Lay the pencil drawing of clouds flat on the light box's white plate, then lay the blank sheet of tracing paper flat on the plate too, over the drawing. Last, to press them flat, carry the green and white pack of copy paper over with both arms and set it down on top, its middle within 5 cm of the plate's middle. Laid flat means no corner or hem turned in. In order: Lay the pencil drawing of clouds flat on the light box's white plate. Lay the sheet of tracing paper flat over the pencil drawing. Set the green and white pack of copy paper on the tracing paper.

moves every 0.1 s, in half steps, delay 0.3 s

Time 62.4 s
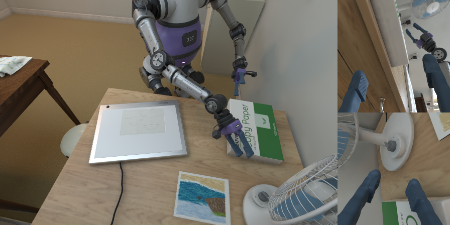C553 R577644310548545425476589537046e497615411 L605662415475507403498400493086e632645547

R506504492490500492500
R505522495
R501532498500500500500
R505526511505500503500
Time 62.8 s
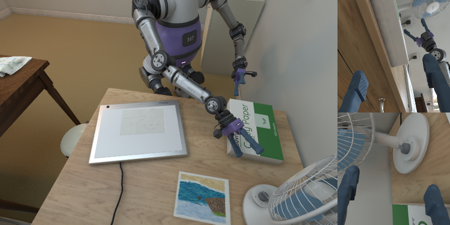C553 R579640308551533420482595527100e498616412 L605662415475507403498400494086e632645547

R508516525510500506500
R514516540512498507500
R517516549510498506500
R517514553509496504500
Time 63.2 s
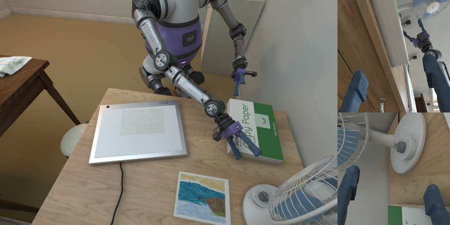C553 R580645309551533420482594528099e501617414 L605662415475507403498400493086e632645547

R517514553509496502500
R515514544506498500500
R512512532506498500500
R508500515
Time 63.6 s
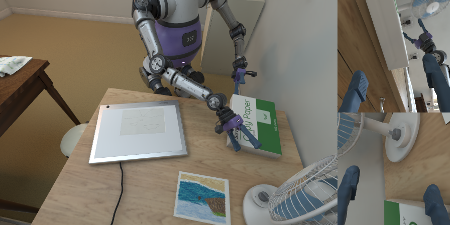C553 R582645318551540424477592532099e495622414 L605662415475507403498400494086e632645547

R504484507
R500468515499494496500
R495462528497486495493
R490478558496474493500
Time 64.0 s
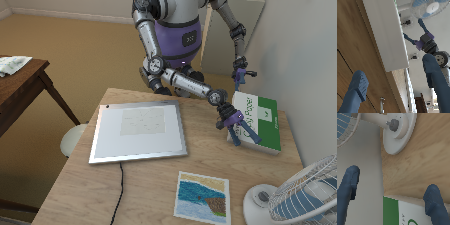C553 R584645322552543426475590535100e493624414 L605662415475507403498400493086e632645547

R491492589494462491487e400524496
R489502604491456490500
R490502608493454489495
R489504606493456489500
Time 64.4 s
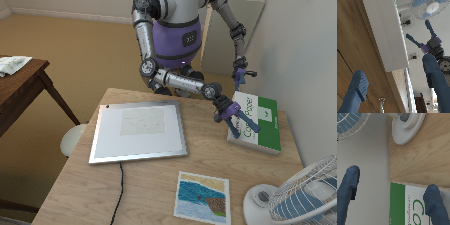C553 R582639332564538433475592528092e483627413 L605662415475507403498400494086e632645547

R488508600494458491500
R488522575494468493500
R489536546497482495500
R493540522500490498500
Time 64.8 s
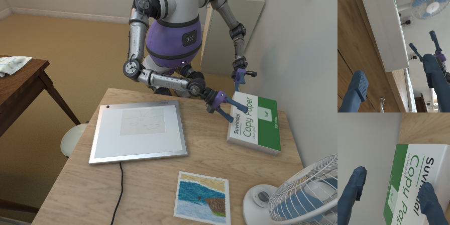C553 R580640355584529455475596514082e462629413 L605662415475507403498400494086e631645547

R496530509
R498514500
hold
hold
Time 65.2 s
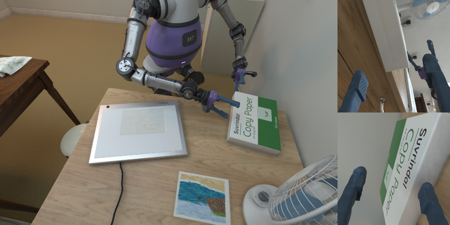C553 R578646364590526465476597509082e454626412 L605662415475507403498400493086e631645547

hold
hold
L490500492
R498500499 L479500481500498500497
R496500499500498500500 L471502468
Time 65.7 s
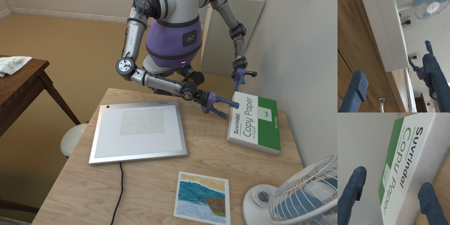C553 R578648364590526466476597509082e454626412 L605662415475507403498400493086e631645547

R494500500500496500500 L467504459500498500493
R494500500500496500500 L474504453
R493500498500496500500 L484502454
R495500497 L489502464
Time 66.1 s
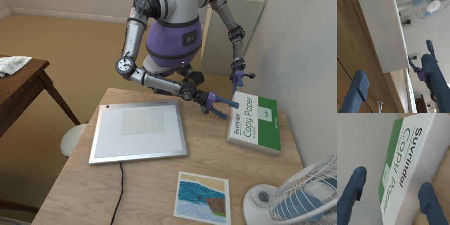C553 R577648364591526467476597509082e453625412 L601663410476507403498400494079e628647543

R498500499500498500500 L491502473
R498500500 L497502486
L501500498502498500497
hold
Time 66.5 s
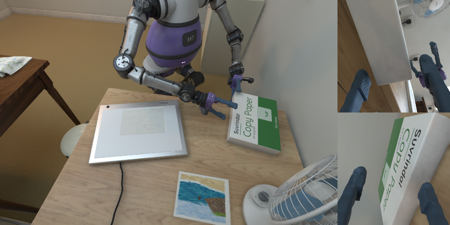C553 R576648363591526469476597508082e452620409 L597663401476507403498400494078e624648534

L500500500500500500460
L500502500500500500460
L500500500500500500460
hold
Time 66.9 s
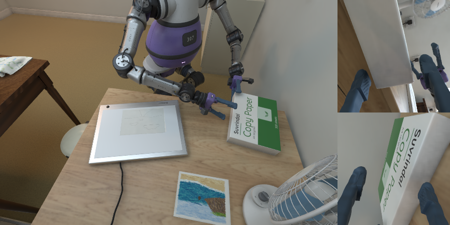C553 R576648363591526469475597508082e452619409 L597663400477507403498400493078e623647532

L500500500500500500460
L500502500500500500490
L500502500500500502490
L500496500501500504490
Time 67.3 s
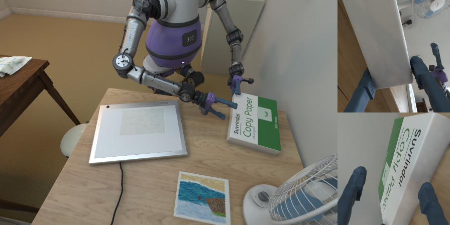C553 R576648363591526469475597508082e452619409 L597663400477507403498400493052e623647532

L502490500502500508500
L504478499506500515500
L508462498508500523500
L510458498508500525500
L509458496508500525500
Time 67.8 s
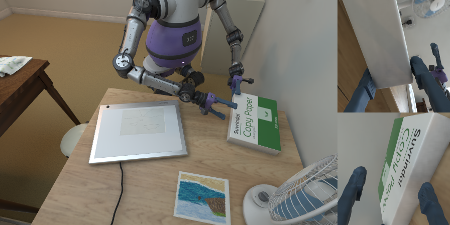C553 R576648363591526469475597508082e452619409 L597663400477507403498400493052e623647532

L509464496508498523500
R502500500500500500497 L507470496507498519500
R514504497 L505478497505498513500
R527508493500500500495 L503482497503498512500
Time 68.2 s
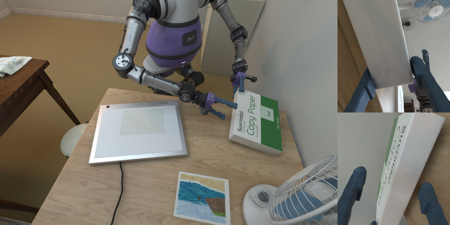C553 R576648363591526469475597508082e452619409 L598656400475508404513402488052e629641531

R544512485 L501488498
R557516482
R563516480
R561516479500500500496
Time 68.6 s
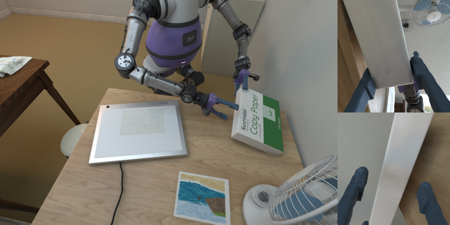C553 R579649362592526469476597508077e455618408 L600651399474509404521403485052e632638530

R559516479
R557516480
R544512485
R528506489
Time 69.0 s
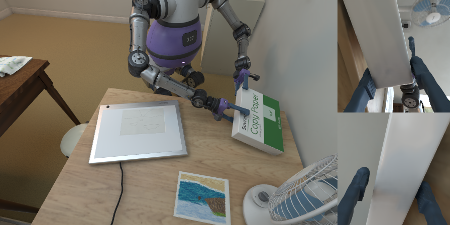C553 R592652358592526469476597508073e472612405 L600651399474509404522403486052e632638530

R513504495
hold
hold
R498500500500500500460
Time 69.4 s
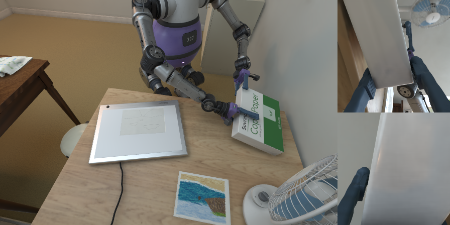C553 R602655355592526469476597508073e487607405 L600651399474508404522403486052e632638530

R500500500500500500460 L500496500502500501500
R500500500500500500460
R500498500500500500460
R498500500500500500490 L500494498
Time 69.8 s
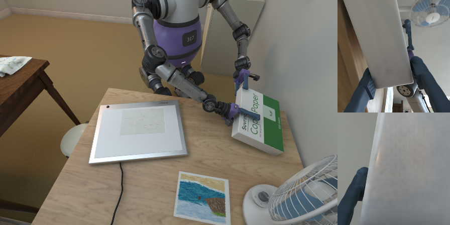C553 R602655354592526469476597508068e488607406 L600651399474508404522403486052e632639530

R498500500500500500490
R498500500500500500490
R496494501 L496490499
R490488502500500498500 L492484500502500500500
R483476504497500495500 L482474502501500496500
R477462506496500491500e453510493 L476464504498500492500
